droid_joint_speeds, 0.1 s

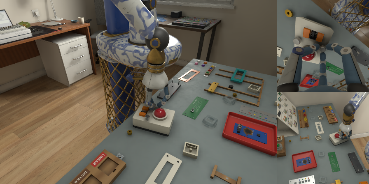R joints 80 55 53 132 -82 42 -73, 330 -179 68, -1 0 -100, -32 95 1, 22, tips 0 -19 147, 16 10 147, -16 9 146. Torso joints 585. Base. Camera 709 -555 480, -65 52 -56, 63 78 -2

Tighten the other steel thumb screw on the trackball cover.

[0.00, 0.00, 0.00, 0.00, 0.00, 0.00, 0.00, 0.91, 0.000, 0.020, 0.000, -0.015, -0.010, 0.000, 0.015, -0.010, 0.000, 0.000, 0.000, 0.000, 0.00]
